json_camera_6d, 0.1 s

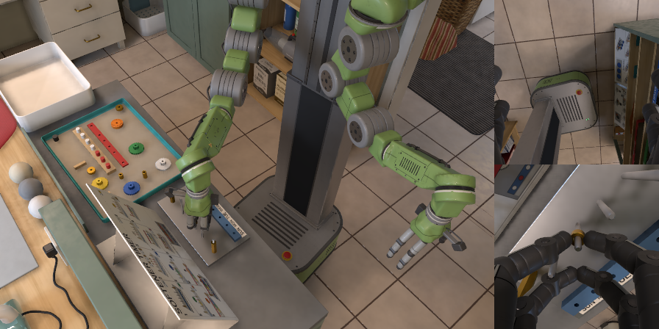R -130 162 1251, -3 63 77, 14 -76 63, 9, tips 18 -11 146, 18 14 146, -18 6 146, -18 -6 146. L 442 213 1146, -2 63 78, -86 38 -34, 126, tips 18 74 147, 18 -74 147, -18 -74 147, -18 74 147. Base. Camera 1135, 2 -63 -77
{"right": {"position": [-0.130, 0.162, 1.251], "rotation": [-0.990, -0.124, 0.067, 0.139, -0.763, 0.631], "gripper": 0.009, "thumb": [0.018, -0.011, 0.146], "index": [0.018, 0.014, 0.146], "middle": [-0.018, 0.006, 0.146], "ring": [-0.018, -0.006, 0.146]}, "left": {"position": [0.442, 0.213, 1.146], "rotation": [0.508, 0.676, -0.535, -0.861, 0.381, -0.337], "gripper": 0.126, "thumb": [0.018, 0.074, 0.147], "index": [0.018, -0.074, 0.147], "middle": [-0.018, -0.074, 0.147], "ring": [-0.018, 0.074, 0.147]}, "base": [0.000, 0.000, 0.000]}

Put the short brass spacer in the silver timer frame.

{"right": {"position": [-0.131, 0.174, 1.266], "rotation": [-0.990, -0.124, 0.067, 0.139, -0.761, 0.633], "gripper": 0.000, "thumb": [0.018, -0.006, 0.145], "index": [0.018, 0.007, 0.143], "middle": [-0.018, 0.000, 0.143], "ring": [-0.018, 0.000, 0.143]}, "left": {"position": [0.442, 0.213, 1.146], "rotation": [0.508, 0.676, -0.535, -0.861, 0.381, -0.336], "gripper": 0.126, "thumb": [0.018, 0.074, 0.147], "index": [0.018, -0.074, 0.147], "middle": [-0.018, -0.074, 0.147], "ring": [-0.018, 0.074, 0.147]}, "base": [0.000, 0.000, 0.000]}
